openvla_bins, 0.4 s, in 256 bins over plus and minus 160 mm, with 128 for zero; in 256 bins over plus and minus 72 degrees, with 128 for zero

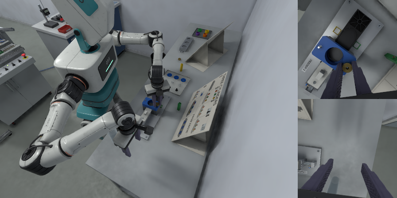R -70 207 691, 4 63 78, -47 70 -54, 72. L 51 30 961, 4 63 77, 95 -25 16, 24. Base. Camera 872, -4 -63 -77

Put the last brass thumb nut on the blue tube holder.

128 128 128 128 128 128 144 128 128 128 128 128 128 72 128 128 128
